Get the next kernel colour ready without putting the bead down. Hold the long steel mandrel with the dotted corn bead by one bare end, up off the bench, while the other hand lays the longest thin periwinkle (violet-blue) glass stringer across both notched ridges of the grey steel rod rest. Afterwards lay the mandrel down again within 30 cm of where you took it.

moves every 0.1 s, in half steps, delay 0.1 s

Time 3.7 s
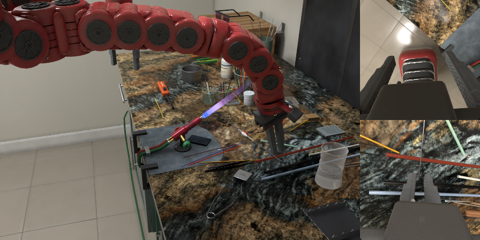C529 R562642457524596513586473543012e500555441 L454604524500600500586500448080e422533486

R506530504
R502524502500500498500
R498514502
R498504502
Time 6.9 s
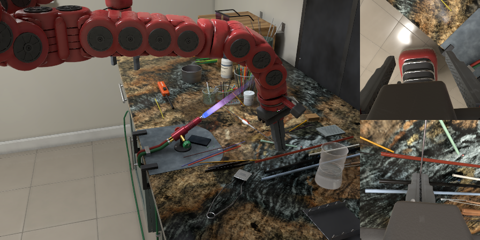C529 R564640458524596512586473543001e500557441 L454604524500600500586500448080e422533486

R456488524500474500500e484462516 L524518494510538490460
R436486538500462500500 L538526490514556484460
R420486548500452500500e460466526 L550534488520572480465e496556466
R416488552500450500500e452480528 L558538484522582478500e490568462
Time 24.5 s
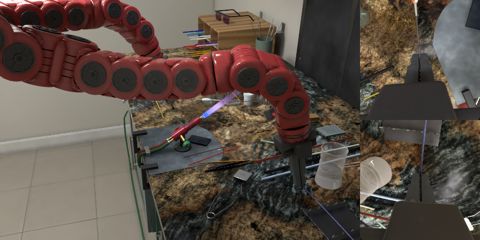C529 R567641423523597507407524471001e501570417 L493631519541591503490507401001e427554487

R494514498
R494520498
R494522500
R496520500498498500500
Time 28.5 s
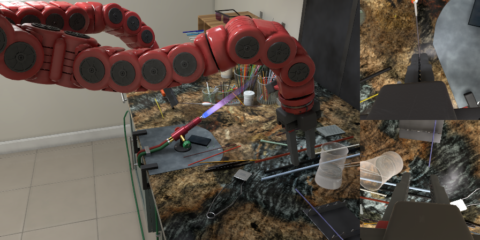C529 R567624422523597507408524470030e501562417 L493637519541591503490507401001e427558488

L498560498
L496544498
L496528498
L496512498
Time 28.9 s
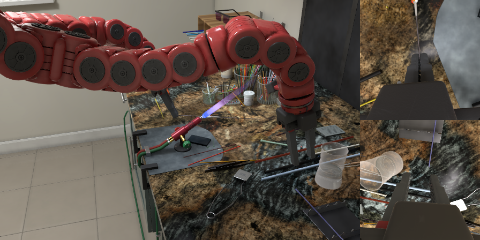C529 R567624422523597507408524470030e501562417 L493648519540591503490507401001e426567491

hold
hold
hold
hold
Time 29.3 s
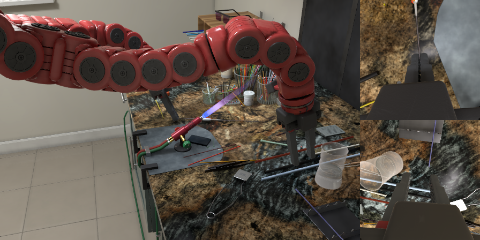C529 R567624422523597507408524470030e501562417 L493649519541591503491507401001e425569491

hold
L494496496
L492496496
hold
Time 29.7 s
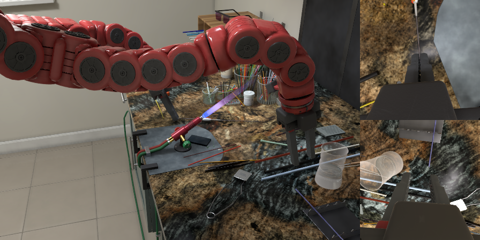C529 R567624422523597507408524470030e501562417 L493649519541591503491507401001e425569491

hold
hold
hold
L496496498500500500510
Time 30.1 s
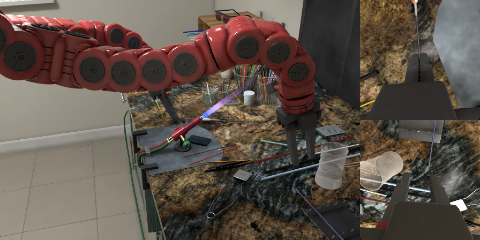C529 R567624422523597507408524470030e501562417 L493649519541591503490507401001e425569491

L496496498500500500508
hold
hold
L494496498
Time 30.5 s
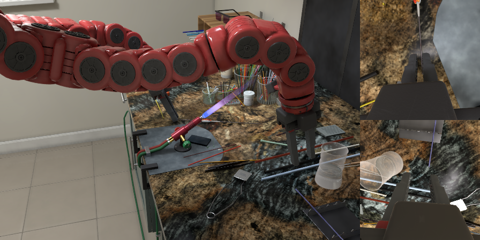C529 R567624422523597507408524470030e501562417 L493649519541591503490507401008e425569491

L492490498
L490480496
L490456496
L490430496500500500522
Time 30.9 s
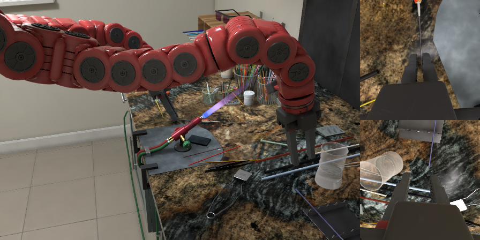C529 R567624422523597507408524470030e501562417 L492649519541591503490507401008e425568491

L494404498
L498390498
L500402496
L500422498
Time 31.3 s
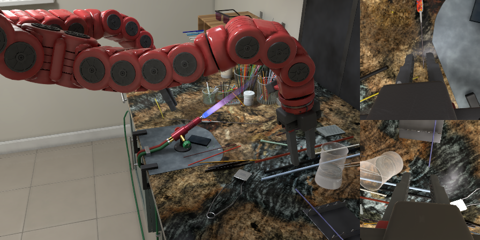C529 R567624422523597507408524470030e501562417 L492637519541591502490507401026e425561487

L498452498
hold
hold
hold
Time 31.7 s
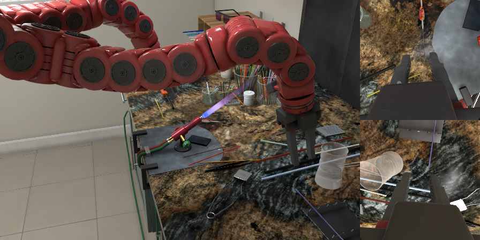C529 R567624422523597507408524470030e501562417 L492627519541591503490507401030e425555486

hold
hold
hold
L498498500
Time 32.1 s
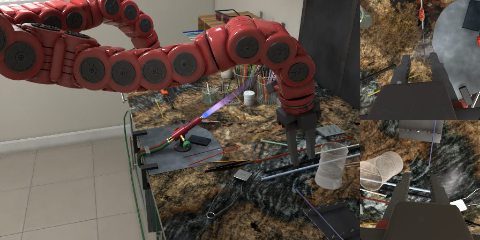C529 R567624422523597507408524470030e501562417 L492627519541591502490507401030e425555486

hold
hold
hold
hold
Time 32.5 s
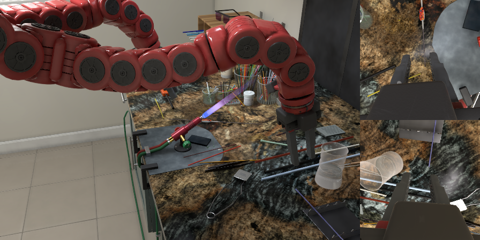C529 R567624422523597507408524470030e501562417 L492627519540591502490507401030e426555487

hold
hold
hold
hold
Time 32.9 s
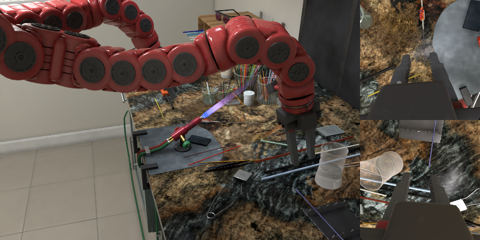C529 R567624422523597507408524470030e501562417 L493627519541591502490507401030e426555487

hold
hold
hold
hold
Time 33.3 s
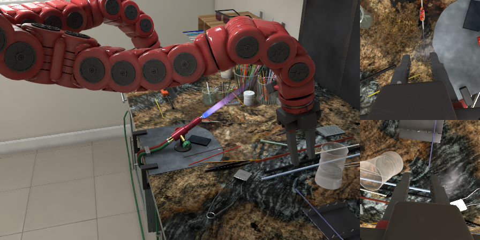C529 R567624422523597507408524470030e501562417 L493627519541591502490507401030e426555487

hold
hold
hold
hold
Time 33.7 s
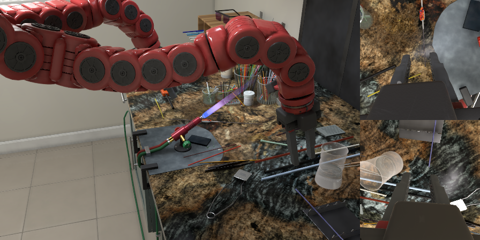C529 R567624422523597507408524470030e501562417 L493627519541591502490507401030e426555487

hold
hold
hold
hold
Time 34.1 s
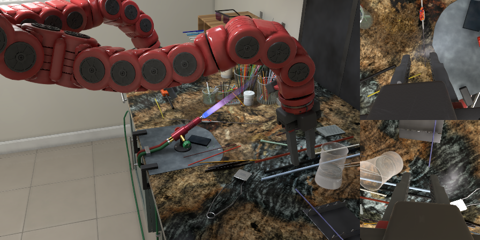C529 R567624422523597507408524470030e501562417 L493627519541591502490507401030e426555487

done
